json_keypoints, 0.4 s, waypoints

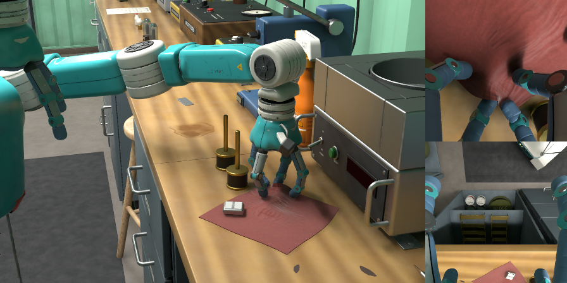R 455 -65 1086, 0 0 -100, 0 100 0, 126, tips 0 -73 123, 72 0 123, 0 72 123, -72 0 123. L 660 279 896, 0 0 -100, -14 -99 0, 25, tips 0 30 123, 39 0 123, 0 -8 123, -17 0 123. Camera 1034 -528 1345, -48 79 -38, 85 52 -1
{"right": {"points": [455.4, -65.2, 1206.0, 455.4, -138.1, 1085.9, 455.3, 8.0, 1086.1], "thumb": [0.0, -72.5, 123.2], "index": [72.4, 0.0, 123.3], "middle": [0.0, 72.4, 123.3], "ring": [-72.4, 0.0, 123.3]}, "left": {"points": [660.1, 278.6, 1015.8, 656.6, 256.9, 895.7, 663.0, 301.2, 895.9], "thumb": [0.0, 29.8, 123.0], "index": [39.1, 0.0, 123.4], "middle": [0.0, -8.4, 123.4], "ring": [-16.7, 0.0, 122.6]}}

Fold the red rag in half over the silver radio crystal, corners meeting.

{"right": {"points": [455.2, -64.9, 1206.3, 455.2, -137.8, 1086.3, 455.1, 8.3, 1086.4]}, "left": {"points": [660.0, 279.0, 1016.0, 657.7, 266.3, 896.0, 661.5, 292.7, 896.0], "thumb": [0.0, 19.8, 126.0], "index": [39.3, 0.0, 123.7], "middle": [0.0, 0.6, 117.4], "ring": [-17.0, 0.0, 122.7]}}
